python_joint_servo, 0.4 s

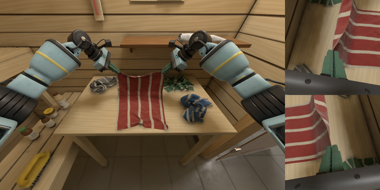R joints 113 23 -57 60 -92 79 -64, 710 -125 1000, 27 55 -79, 94 0 33, 2. L joints 114 25 -58 60 -91 79 -65, 711 145 1001, 28 -55 -79, -94 0 -33, 2. Torso joints 355. Base. Head 0 42. Camera 215 0 1263, 74 0 -67, 0 -100 0
right.servo_j([1.977, 0.406, -0.997, 1.040, -1.606, 1.382, -1.115])
right.gripper.move(0.002)
left.servo_j([1.982, 0.441, -1.004, 1.040, -1.585, 1.386, -1.139])
left.gripper.move(0.002)
torso.move(0.355)
base.move(0.000, 0.000, 0.000)
head.move(-0.002, 0.732)

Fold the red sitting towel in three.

right.servo_j([1.884, 0.437, -1.009, 1.107, -1.668, 1.238, -1.152])
right.gripper.move(0.000)
left.servo_j([1.887, 0.476, -1.012, 1.115, -1.642, 1.242, -1.181])
left.gripper.move(0.000)
head.move(-0.004, 0.732)
